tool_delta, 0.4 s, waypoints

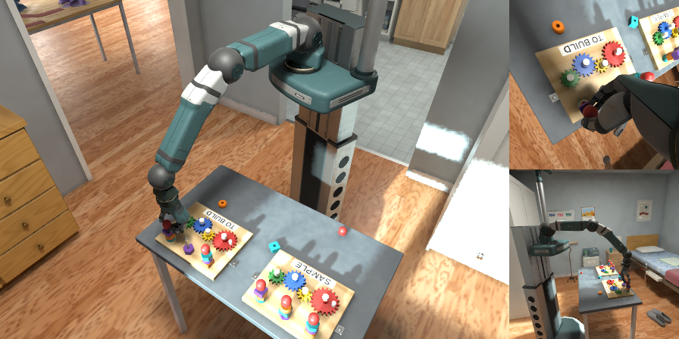R -302 917 753, -58 80 15, 78 60 -19, 26, tips 15 26 124, 21 66 125, 4 67 125. Base. Camera 1020, -1 67 74, 100 2 0

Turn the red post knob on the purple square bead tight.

R496501499500564587485t501507499i500496499m501496499 B500500500
